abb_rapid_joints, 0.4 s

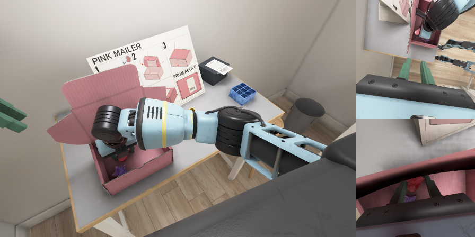R joints 82 4 -77 78 50 -88 60, 515 35 824, 18 2 -98, 15 -99 0, 48. L joints 118 49 -83 102 -75 85 -27, 500 196 1085, 5 -30 -95, -99 -16 0, 26. Torso joints 452. Base. Camera 159 -28 1363, 61 -24 -76, -36 -93 0
T_ROB_R: MoveAbsJ [81.6,4.4,-77.3,77.6,49.6,-87.5,60.2], vmax, fine, tool0;
T_ROB_R: g_MoveTo 47.8;
T_ROB_L: MoveAbsJ [118.3,49.0,-83.5,101.6,-74.8,84.7,-26.7], vmax, fine, tool0;
T_ROB_L: g_MoveTo 25.8;
Set_torso [451.7];
Set_base [0.0,0.0,0.0];

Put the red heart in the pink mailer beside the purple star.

T_ROB_R: MoveAbsJ [81.4,4.6,-77.3,77.9,49.5,-87.4,60.3], vmax, fine, tool0;
T_ROB_R: g_MoveTo 62.8;
Set_base [0.0,-0.1,0.0];
